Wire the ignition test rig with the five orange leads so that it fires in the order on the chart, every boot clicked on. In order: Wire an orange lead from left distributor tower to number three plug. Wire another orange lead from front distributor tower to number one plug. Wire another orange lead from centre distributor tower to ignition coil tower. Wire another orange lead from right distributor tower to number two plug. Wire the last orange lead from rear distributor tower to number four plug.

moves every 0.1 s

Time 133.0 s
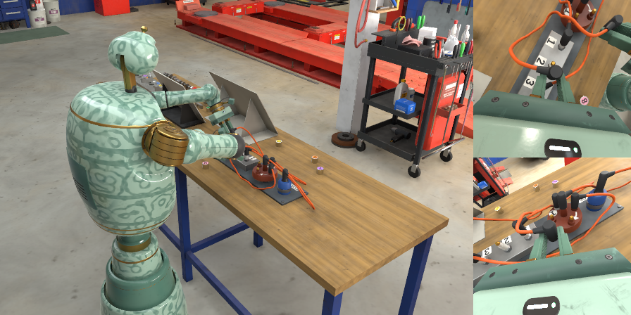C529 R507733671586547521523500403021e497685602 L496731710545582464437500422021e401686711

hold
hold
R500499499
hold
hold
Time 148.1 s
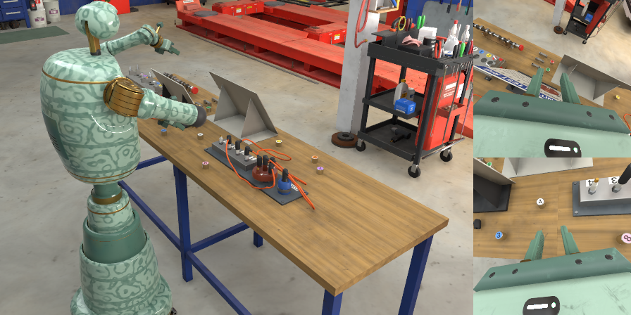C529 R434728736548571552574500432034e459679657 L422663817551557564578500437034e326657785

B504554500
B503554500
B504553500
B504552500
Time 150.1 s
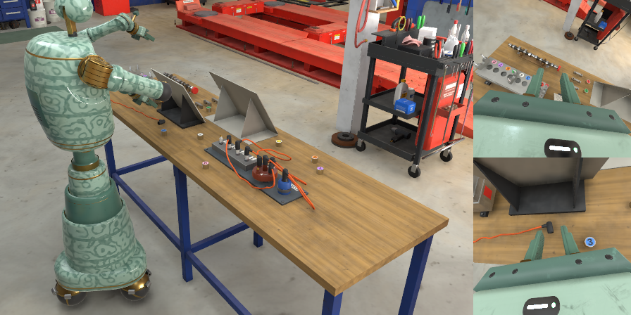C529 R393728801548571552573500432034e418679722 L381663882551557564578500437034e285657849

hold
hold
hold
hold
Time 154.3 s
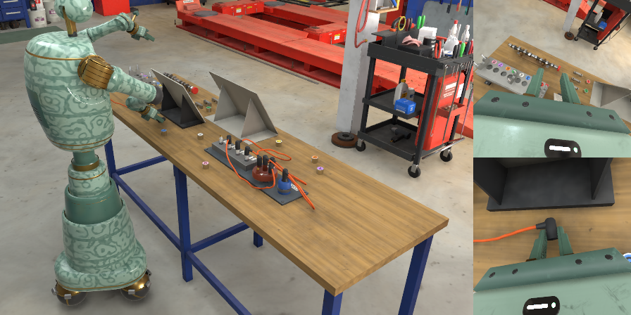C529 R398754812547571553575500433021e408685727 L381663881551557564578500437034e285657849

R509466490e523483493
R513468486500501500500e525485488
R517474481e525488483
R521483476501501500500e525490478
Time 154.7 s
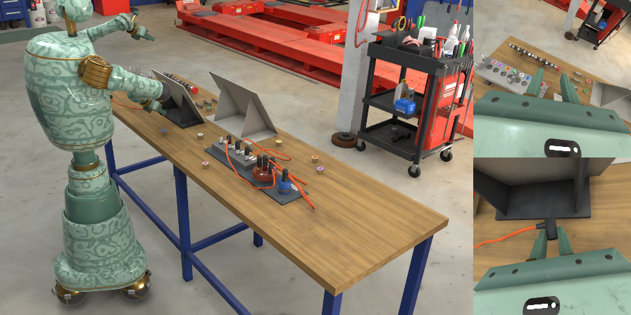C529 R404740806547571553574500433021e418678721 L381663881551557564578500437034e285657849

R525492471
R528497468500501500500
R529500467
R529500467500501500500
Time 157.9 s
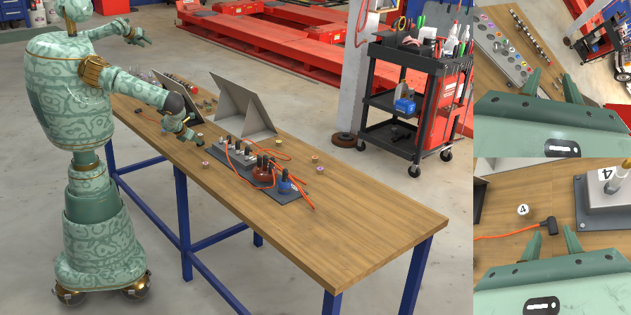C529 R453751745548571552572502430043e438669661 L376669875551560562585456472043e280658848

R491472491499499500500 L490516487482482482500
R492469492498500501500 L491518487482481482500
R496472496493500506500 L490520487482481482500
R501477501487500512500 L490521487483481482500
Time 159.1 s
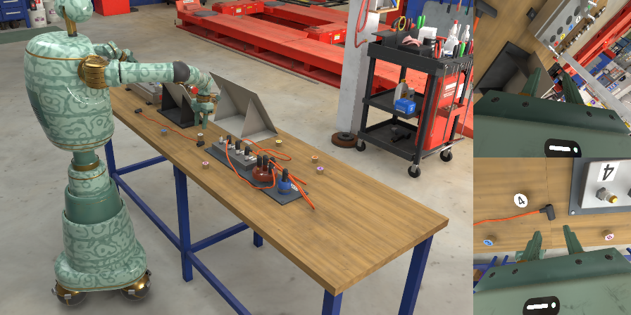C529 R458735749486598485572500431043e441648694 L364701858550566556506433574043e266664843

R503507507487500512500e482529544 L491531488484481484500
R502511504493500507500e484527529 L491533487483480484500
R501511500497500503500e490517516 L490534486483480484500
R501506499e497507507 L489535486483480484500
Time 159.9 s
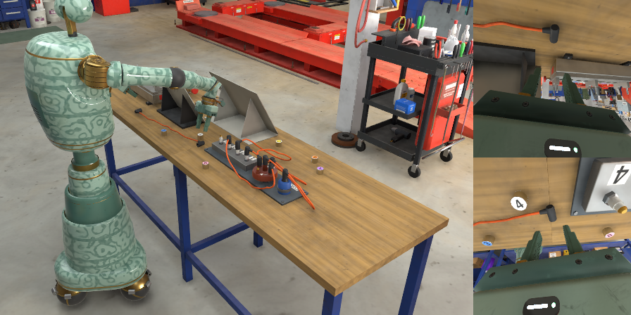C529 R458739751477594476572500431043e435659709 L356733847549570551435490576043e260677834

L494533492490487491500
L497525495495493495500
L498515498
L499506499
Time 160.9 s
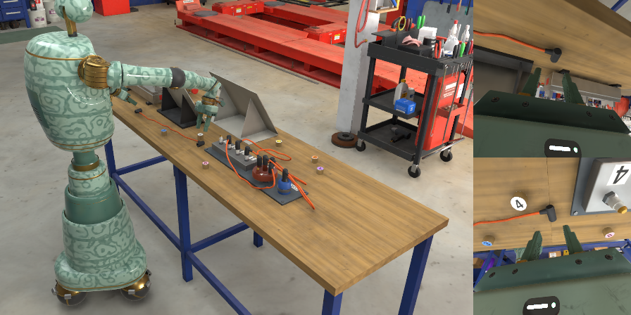C529 R458739751477594476572500431043e435659709 L354743845549571551428500570043e259684829

R499507498 L502504503499500500500
R497516496 L506512508
R496526494 L510520514500501500500
R496529494 L511522514
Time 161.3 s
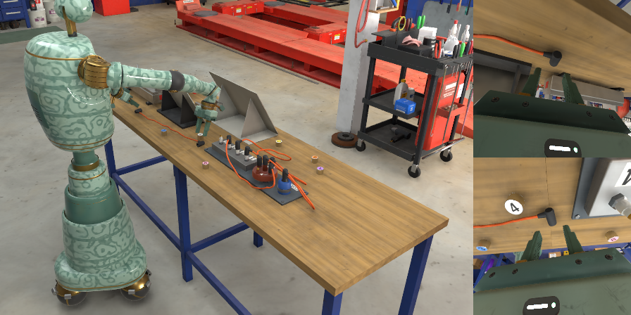C529 R458745750477594475572500431043e434664709 L356747848549571550428500570043e261687829

R496525495500500500500 L509519512500501500500
R496521495 L507517509
R497518496 L506515507
R497514497 L504511504
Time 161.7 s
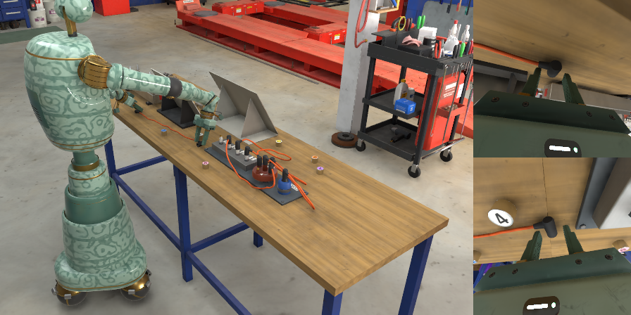C529 R456757747476594475572500431043e430671710 L361757853550571550429500571043e266692827

R498509499 L503506503
hold
hold
R500500499
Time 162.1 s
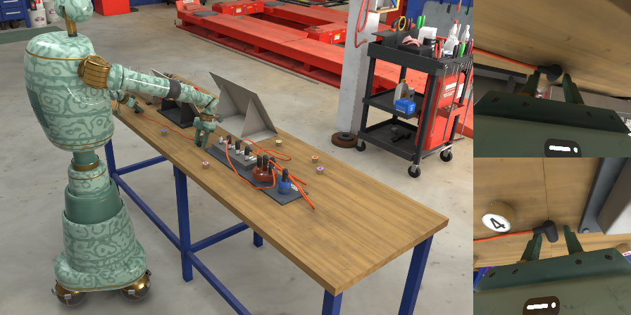C529 R455759747476594475572500431043e429672710 L362759854550571550429500571043e267693827

R500500499
R500500500500500500460 L500500500500500500460
R500498500500500500460 L499499499500500500460
R500497501500500500469 L498498497500500500466
R501497501
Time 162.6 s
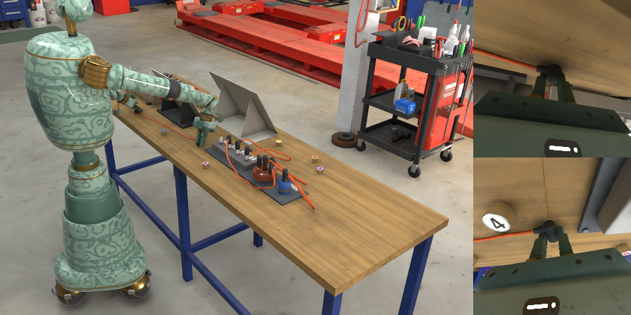C529 R455759747476594475572500431021e429672710 L361759853550571550429500571021e266693827

L499498499
hold
hold
L500500500
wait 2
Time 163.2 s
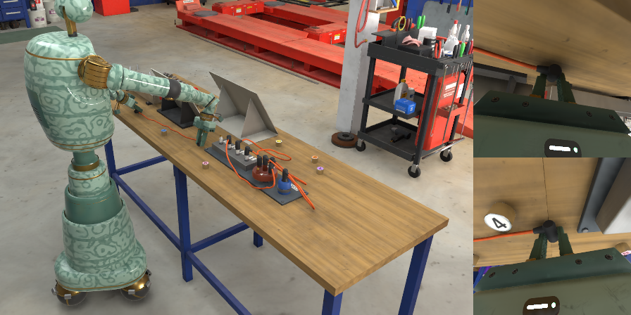C529 R456758747476594475572500431021e429672711 L361758853550571550429500571021e266693827

R500498499 L500498500
R500495499 L500495500
R500487500 L500487499
R500478500e512481492 L500478499e496487509
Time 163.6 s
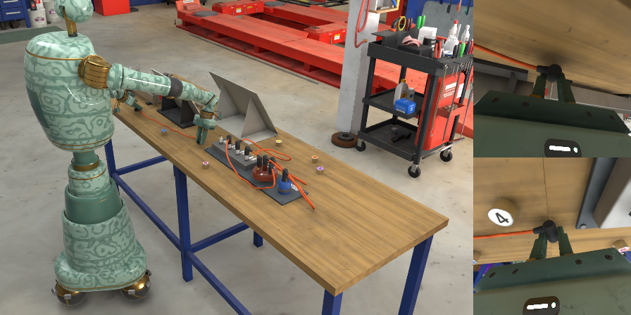C529 R456754747477594475572500431021e431670709 L361754853550571550429500571021e266691828

R499470499e515473488 L500469499500501501500
R499463499500501498500 L501463499501503502500
R499457500500501496500 L503457497504505504500
R498453501500501495500 L505452496506507505500
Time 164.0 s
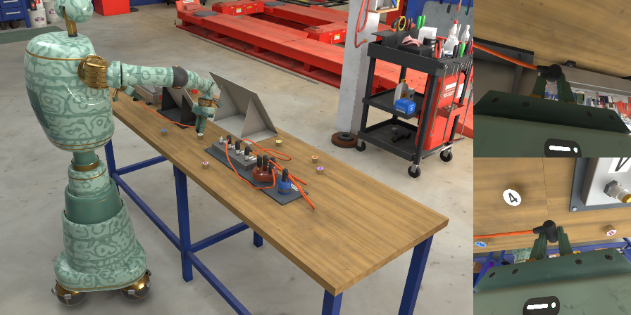C529 R456738748481595476571497430021e438656702 L362737852550571550434494575021e264683833

R497451501501502494500 L506450495507509507500
R497450501502503492500e507459485 L507449494508511509500
R497450502502503490500 L508449493509512511500
R496451502502503490500 L510449492510513511500
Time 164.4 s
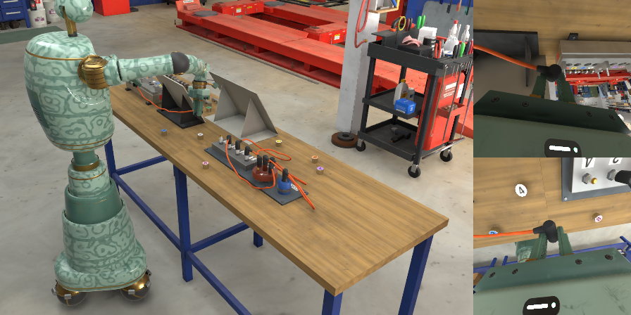C529 R454716749494598480567490427021e441638694 L365715850548571551449475583021e267676838

R496451503502503489500 L512450492511515512500
R495452503503503488500 L514451492511516513500
R495453503503504488500e493463492 L515452491512516514500
R494455504504504487500e491464493 L516454488513517514500
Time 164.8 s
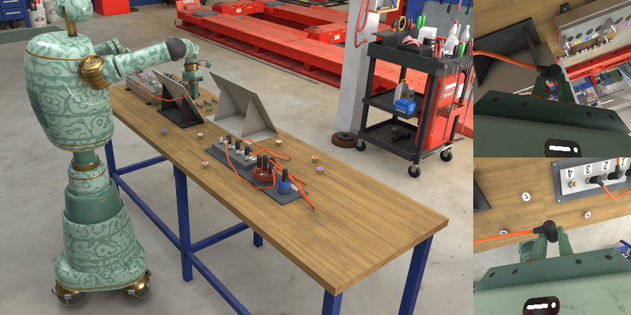C529 R452695750511598485561482423021e440623689 L371693846547571552477453585021e279674843

R493457504505504486500e489465494 L516456486513518515500
R492460505505504486500e488468495 L516459483514520517500
R491464505506505485500 L516464481515521518500
R491470505507505484500 L517470480515521518500
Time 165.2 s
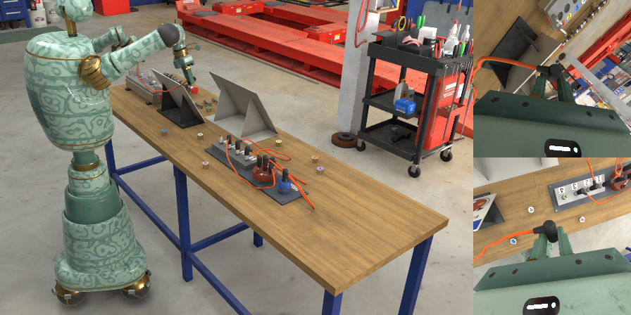C529 R448678752533594493550476417021e435608687 L378677839545571554518434573021e297668847

R490478506507504484500 L518477479515522518500e536467505
R490485506507504484500 L520485479514522519500e532461504
R489490506508504484500 L520492481514522519500e529466500
R489494506509504484500 L520496481514522519500e528473497
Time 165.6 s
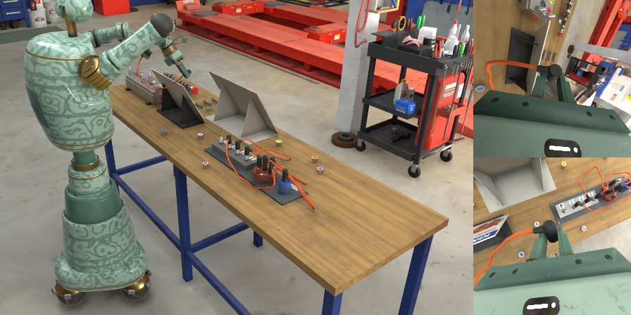C529 R444672755555584501539476411021e429599689 L387671830542571556558431543021e312653848

R489496505510503485500 L519498481514522519500e528478494
R490497505510503485500 L519498481514522519500e526478493
R490497505510503485500 L518498482513523519500e524484491
R490496505510503485500 L517499483513523519500e523486490
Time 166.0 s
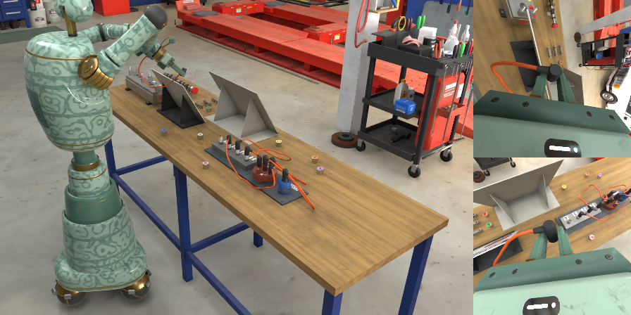C529 R439671758573568510529482406021e423593695 L396671822540572557586448504021e324644845

R491496505511502485500 L516500485513522519500e523489489
R492496504511502485500 L515499486514522520500e521486489
R493496504511501485500 L513499487514522520500e519490489
R493496504511501486500 L511499488512522519500e515490490
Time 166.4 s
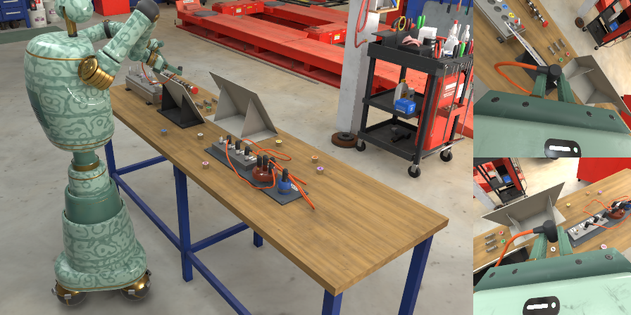C529 R436669760586547518525492403021e413590706 L402671816538571559592480466021e334638840

R494496503510501488500 L509499490510519516500e511490492
R496496502508501490500 L507499493509515513500e509496494
R498498501505501494500 L503500496505509508500
R499499500 L501499498502503503500
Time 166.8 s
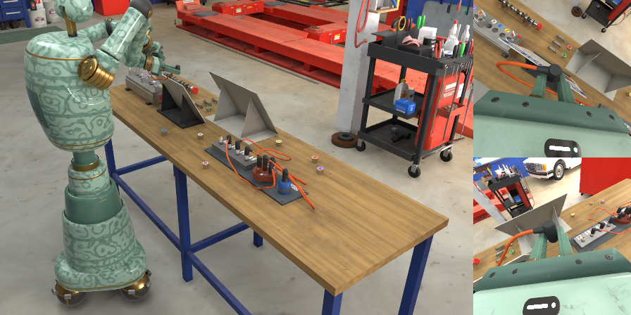C529 R434668761591534521523499403021e405589715 L405671814537571560585499448021e338636837

hold
L500499500500500500500
L500500500
hold
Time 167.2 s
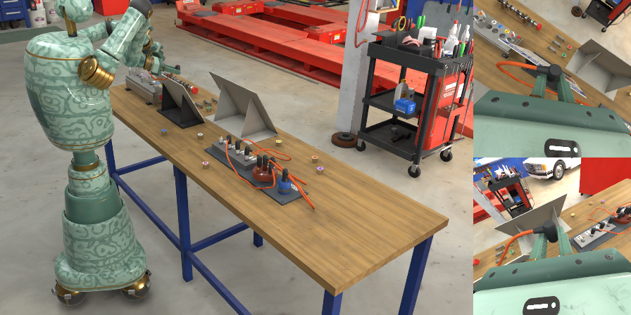C529 R434668761591535521523499403021e405589715 L405671814537571560585500448021e338636837

hold
hold
B500499500
B499496500
B497491500
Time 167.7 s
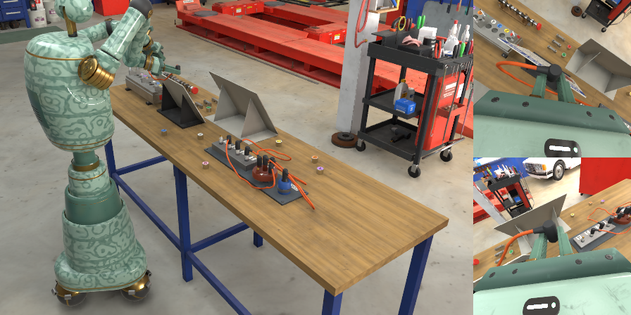C529 R435668760591535521523499403021e405589714 L405671813537571560585499448021e339636836

B496485500
B495480500
L500499498 B494476500
B492471500
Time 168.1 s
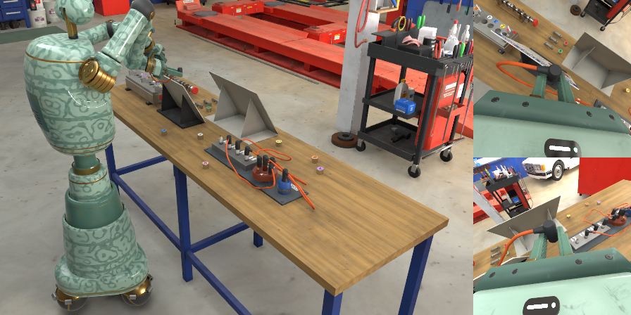C529 R438668751591535521523499403021e409589706 L409671804537571560585499448021e342636828

B491467500
B490463500
B489460500
B489457500
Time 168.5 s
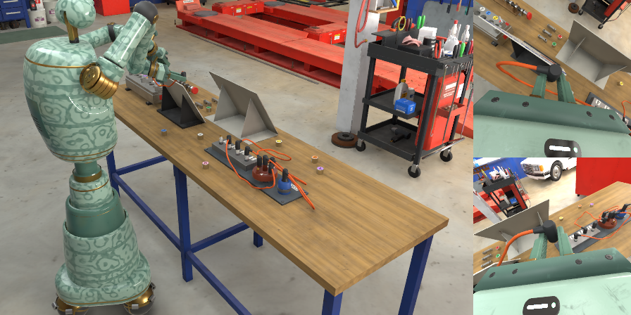C529 R445668734591535521523499403021e415589691 L415671787537571560585499448021e348636813

B488454500
B487452501
B487450501
B486449500
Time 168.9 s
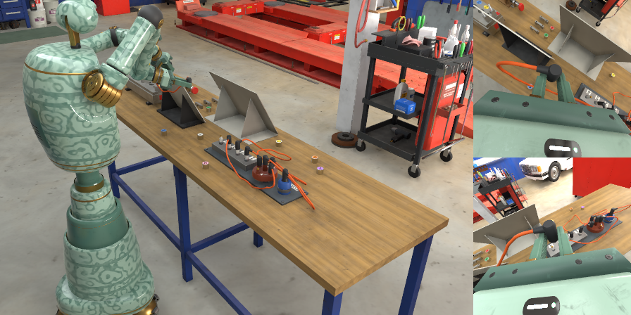C529 R453668713591535521523499403021e423589670 L423671767537571560586499448021e355636793

B486448500
B486448500
B486449500
B487450500
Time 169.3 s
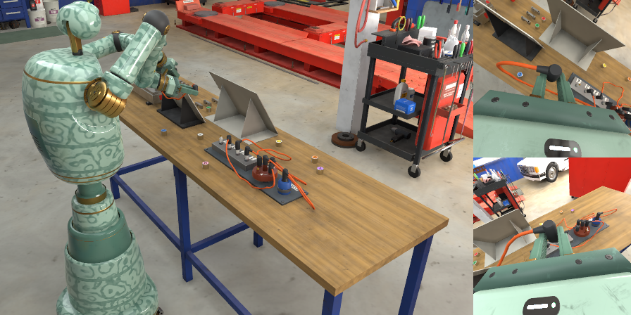C529 R461668691591535521523499403021e431589648 L432671744537571560586499448021e364636770

B487450500
B487452500
B488455500
B489458500
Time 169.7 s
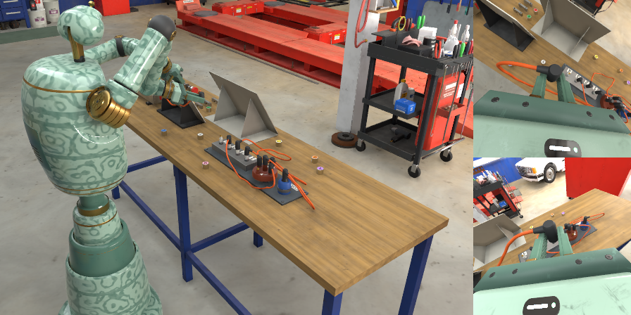C529 R469668671591535521523499403021e439589628 L439671724537571560586500448021e372636750

B490461500
B491464500
B491468500
B492473500
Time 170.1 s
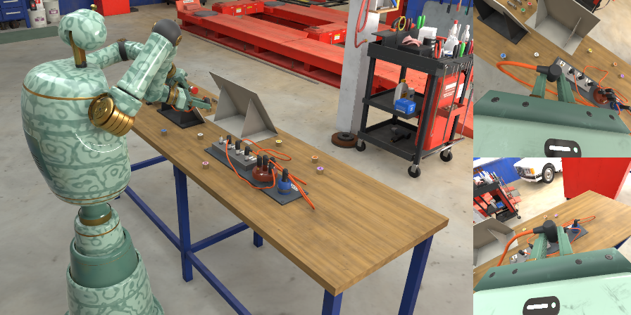C529 R475668656591535521523499403021e445589612 L445671709537571560586500448021e378636734

B494477500
B496482501
B497487501
B498491500
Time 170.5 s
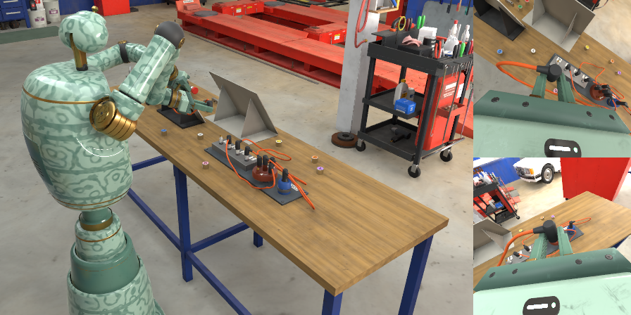C529 R478668650591535522523499403021e448589604 L448671703537571560586500448021e381636726

hold
hold
hold
hold
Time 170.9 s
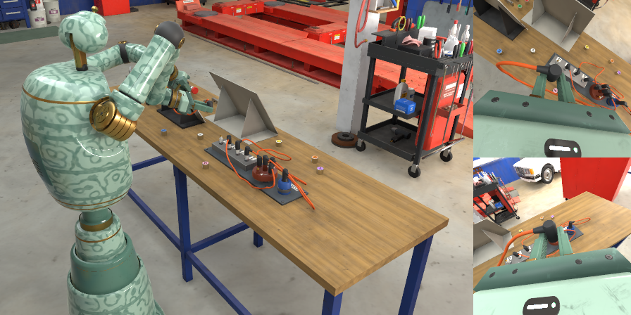C529 R478668649591535521523499403021e449589603 L448671703537571560586499448021e382636725

hold
hold
hold
hold
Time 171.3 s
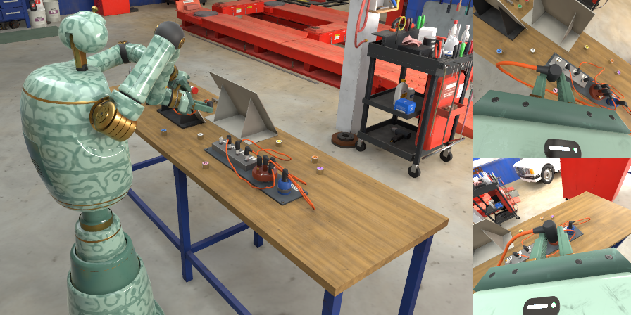C529 R478668649591535521523499403021e449589604 L448671702537571560586499448021e382636726

R500501500 L500501500
R501503501 L502502501
R505508503 L505507504
R509514506 L508514507
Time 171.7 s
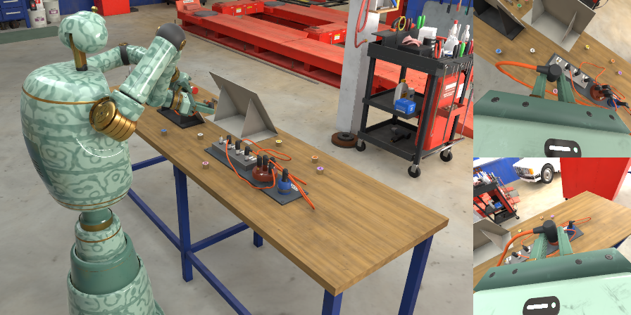C529 R479671650591535521523499403021e450590605 L450673704537571560586500448021e382638726

R512521509e514521511 L512520510
R514527511e526533509 L515525512
R516533513e537545504 L517531513
R517537513e541555499 L519534514501501500500
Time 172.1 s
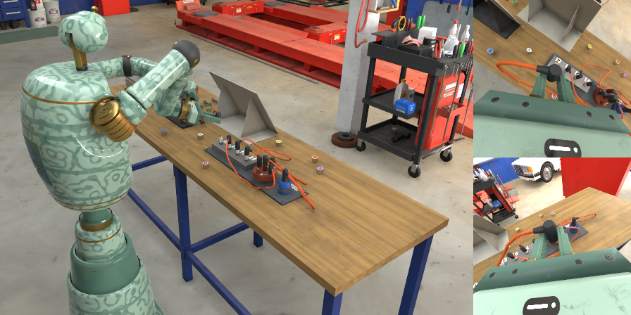C529 R486684656591535521523499403021e460605609 L457685709536572560586500449021e383651725

R517539513501499500500e538561495 L519536514
R516540512e532562492 L517537513
R515541512e524563491 L516538512
R515541511e519563487 L515539512
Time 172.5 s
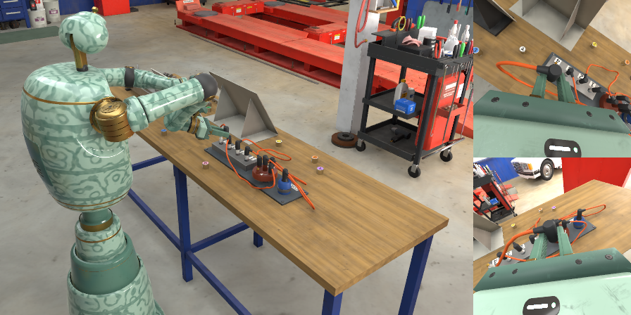C529 R494702661591535521522499403021e474632606 L465702715536571560586500448021e383662722

R515540510501499500500e512560487 L514538511501501499500
R514540509502499500500e505554489 L514536510
R511537509e499543494 L512533509
R510533508e496535496 L510530508
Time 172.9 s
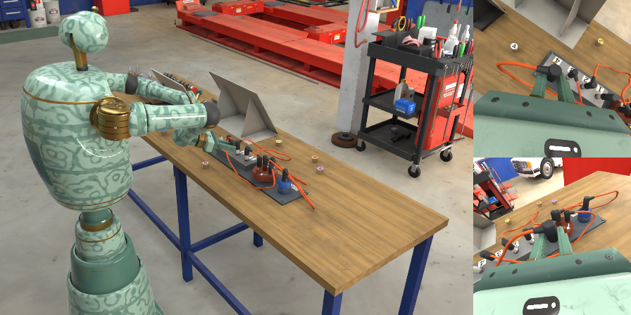C529 R500720665592534521522500403021e476655603 L471718719537571560585500448021e385669718

R508530507 L509529507
R508528506e492524502 L509527506
R507524506e493523499 L508523506
R505520505 L506518504
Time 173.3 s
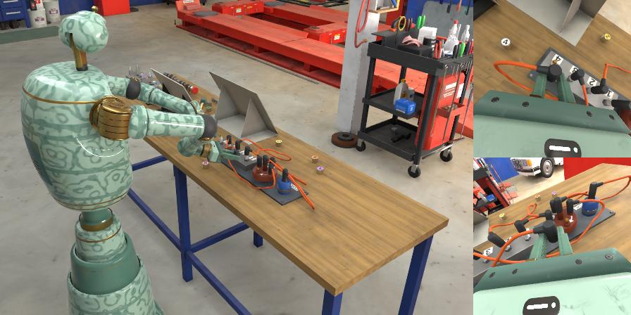C529 R504732668592534521523500403021e473667603 L475730722537571560585500448021e387673714

R503512503 L503511502
R501504501 L501504501
R500501500 L500501500
hold
hold
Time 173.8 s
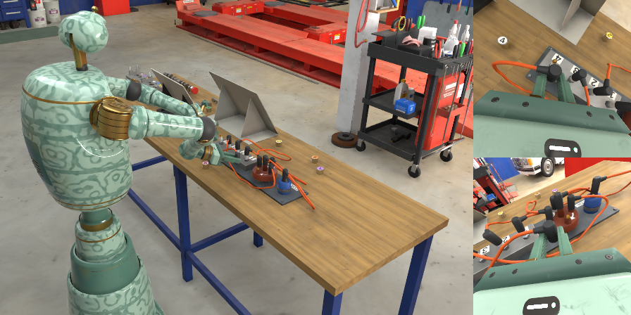C529 R504734668591534522523500403021e472669603 L475732723537571560585500447021e388674713

hold
R502499499
R506500498500501499500
R512500496e502504494
R517500495501500499500e504505489
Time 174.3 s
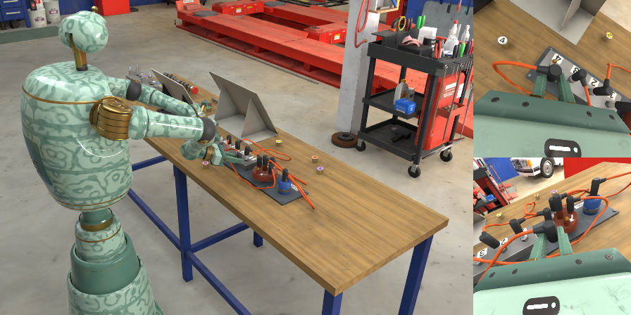C529 R507734668592534521522500403021e472670602 L475732723537571560585500447021e388674713

R520501494e505503490
R520501494501500498500e504500494
R520500494501500498500
R520500494501500499500e503501492
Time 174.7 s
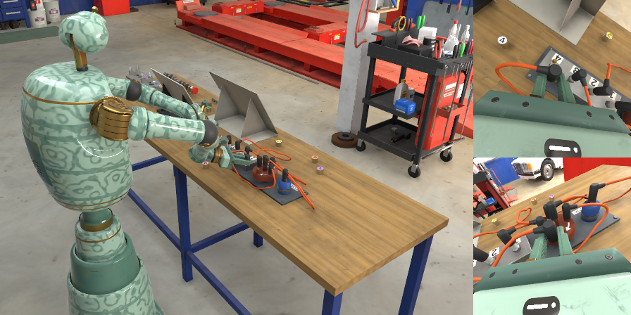C529 R516735665593531522523501403021e474670599 L475732723537571560585500447021e388674713

R520500494501500499500e503505490
R519501494501500498500
R515504495
R510506496
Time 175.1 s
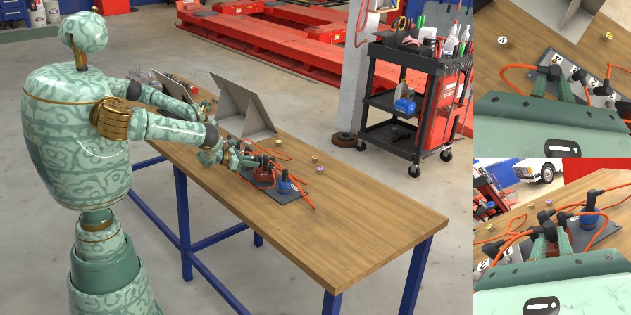C529 R525736663593529522523501403021e475672596 L475732723537571560585500447021e388674713

R504509498
R500510499
R499510500
R499511500
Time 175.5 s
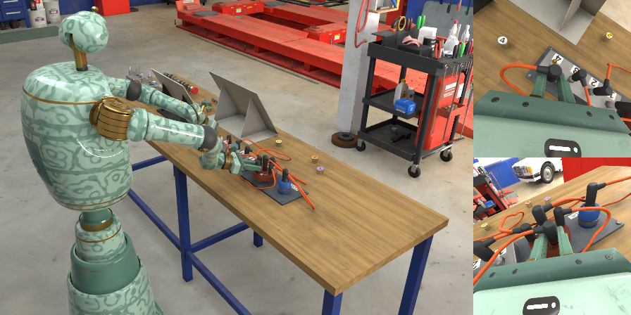C529 R526740662593529522523501403021e473675597 L475732723537571560585500448021e388674713

R500511500
R500512500
R500513500e495511499
R500511500500500502500e496510497
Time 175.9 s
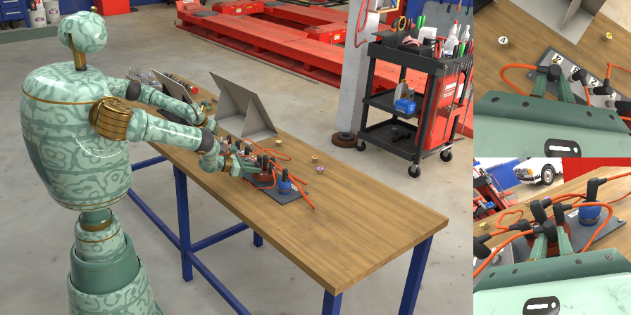C529 R526742662594527522523501403021e471678598 L475732723537571560585500447021e388674713

hold
hold
hold
R499506500
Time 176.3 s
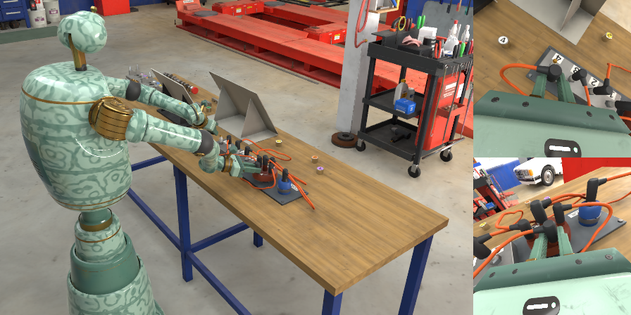C529 R526742662594527522523501403021e471679597 L475732723537571560585500447021e388674713

R499502499
R499500500
R499497500
hold
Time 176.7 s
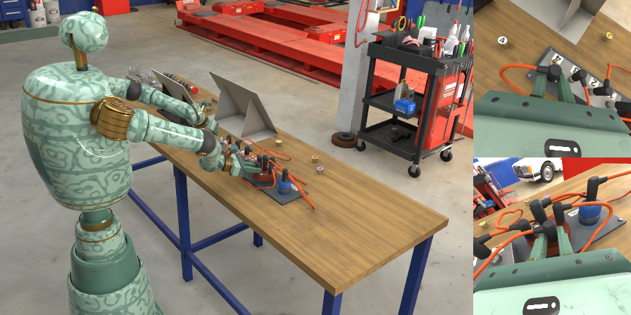C529 R526742662593530522523501403021e472678596 L475732723537571560585500448021e388674713

hold
hold
R499498500 L501500501
R499499500 L503501504
R499500500 L506502509501501500500
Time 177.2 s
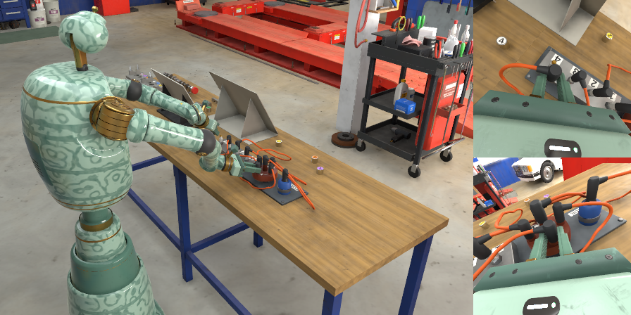C529 R526742662593530522523501403021e472678596 L476732724537571560585500448021e389674712

L509504514
L511505516
L511505515501500499500
L508506511502501499500
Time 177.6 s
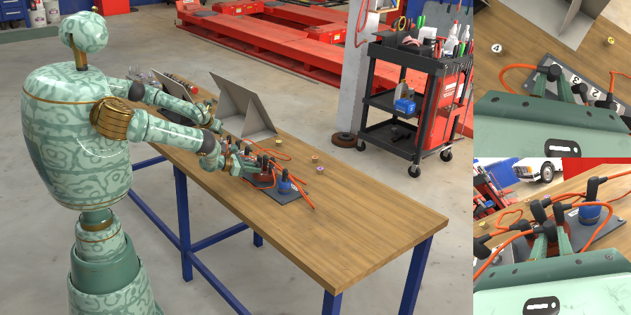C529 R526742662593529522523501403021e472678596 L480734730537570561585501447021e392674709

L505508507
L502510504
L501510501
L499510500
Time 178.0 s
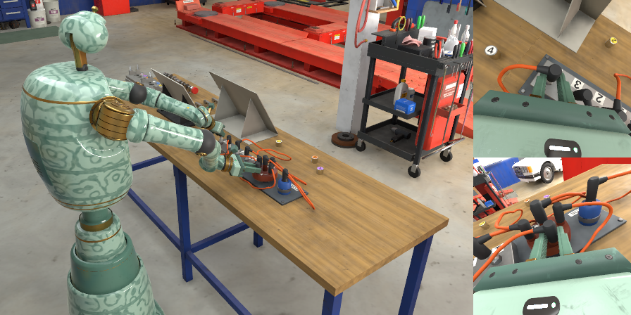C529 R526742662593529522523501403021e472678596 L483739733538569561584501446021e394675706

L499510500
L499511499
L499512499
L499512500
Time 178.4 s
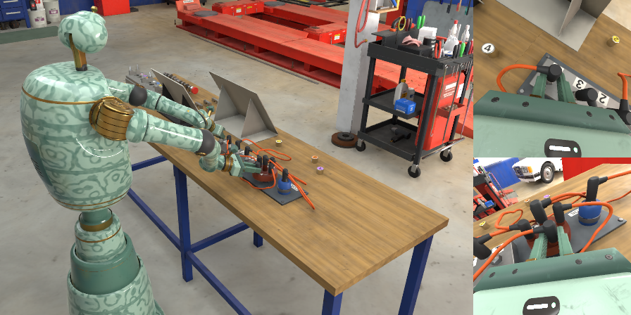C529 R526742662593529522523501403021e472678597 L483742733539568562584501446021e394677704

L499511500
R499500500
hold
hold
L499505499
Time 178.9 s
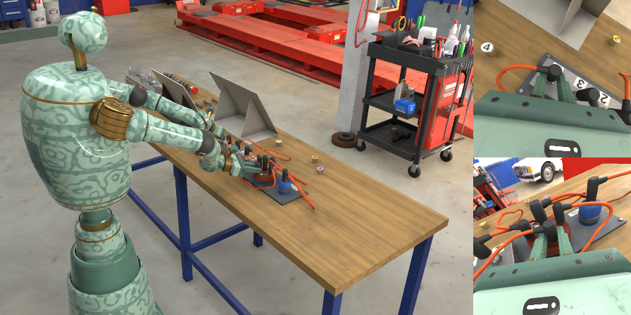C529 R526742662593529522523502403021e472678597 L483742733539568562584501446021e394677703

L499502499
L499499499
L499497499
hold
